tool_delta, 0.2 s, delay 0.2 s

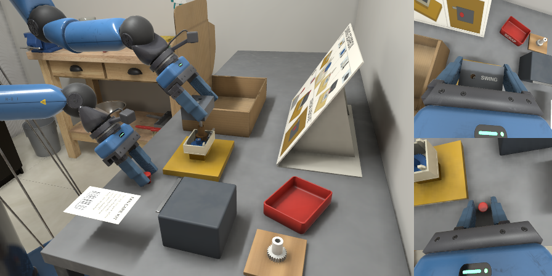R -166 424 606, 57 80 -16, -26 0 -96, 36. L -20 294 691, 65 74 -19, -28 0 -96, 87. Base. Camera 447, -3 48 88, 100 6 0

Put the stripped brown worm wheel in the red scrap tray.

R533483474502502497503 L560449510512500487490 B500500500
